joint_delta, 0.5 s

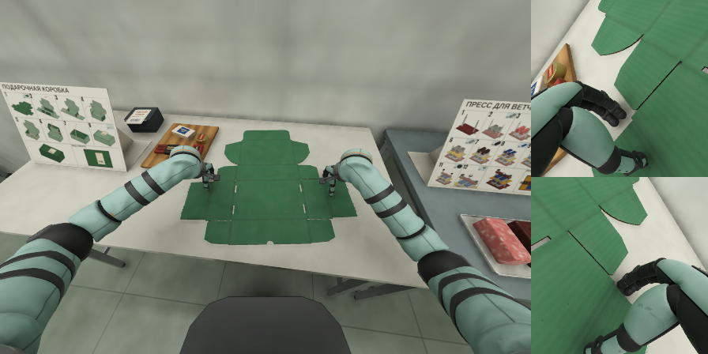R joints 35 35 -21 101 57 -104 65, 536 -234 817, -12 -5 -99, 99 -1 -12, 71, tips 13 -2 105, 18 81 105, 4 81 105. L joints 46 45 -41 98 61 -93 75, 551 210 815, -11 6 -99, -99 0 11, 44, tips 13 -11 105, 18 -67 105, 4 -68 105. Torso joints 228. Base. Head 0 43. Camera 151 -1 1346, 63 0 -78, 0 -100 0

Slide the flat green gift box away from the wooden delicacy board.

R506498498482499510490499t500500500i500500500m500499500 L506491496479500506490502t500501500i500497501m500500500 B441523477
